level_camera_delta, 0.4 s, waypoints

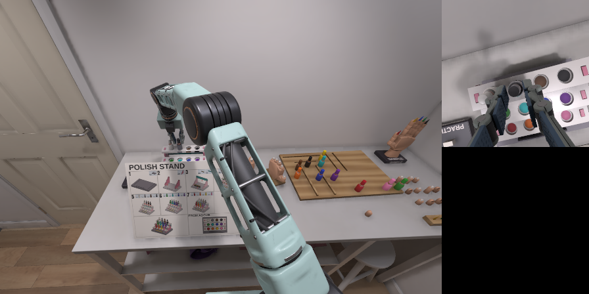R -207 526 674, -2 95 31, 100 1 4, 25. Base. Head -2 40. Camera 713, 0 65 76, 100 0 0

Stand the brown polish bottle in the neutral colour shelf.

R519466498500500500506 B500500500
